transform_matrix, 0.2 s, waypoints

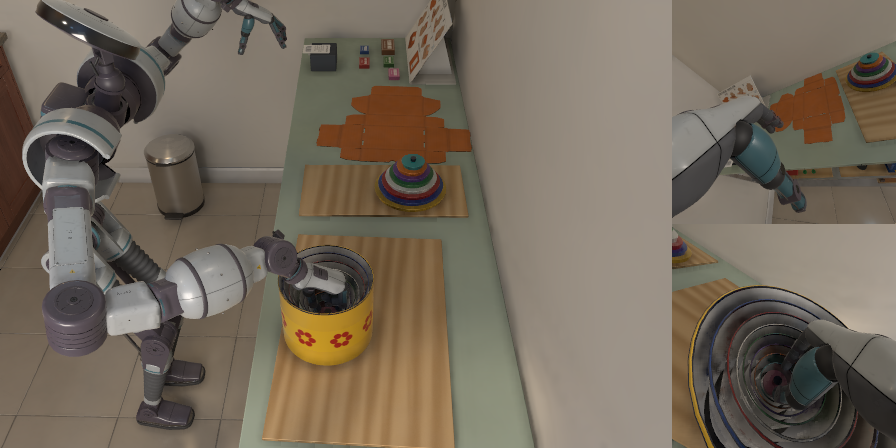R 681 -354 107, 0 7 -100, 100 7 1, 19, tips 21 30 153, 23 85 155, 9 54 92. L 404 555 370, 0 0 -100, -92 -38 0, 119, tips 21 14 152, 30 -130 154, 6 -130 154. Base. Camera 796 -1473 1373, -6 75 -66, 100 6 -2
right matrix: -0.066 0.998 0.003 0.681 0.995 0.066 0.071 -0.354 0.071 0.007 -0.997 0.107; gripper: 0.019; thumb: 0.021 0.030 0.153; index: 0.023 0.085 0.155; middle: 0.009 0.054 0.092
left matrix: 0.382 -0.924 -0.001 0.404 -0.924 -0.382 0.004 0.555 -0.004 -0.001 -1.000 0.370; gripper: 0.119; thumb: 0.021 0.014 0.152; index: 0.030 -0.130 0.154; middle: 0.006 -0.130 0.154
base: 0.000 0.000 0.000

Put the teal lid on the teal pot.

right matrix: -0.066 0.998 0.003 0.681 0.995 0.065 0.070 -0.354 0.070 0.008 -0.998 0.132; thumb: 0.021 0.030 0.154
left matrix: 0.382 -0.924 0.000 0.404 -0.924 -0.382 0.004 0.555 -0.004 -0.001 -1.000 0.370
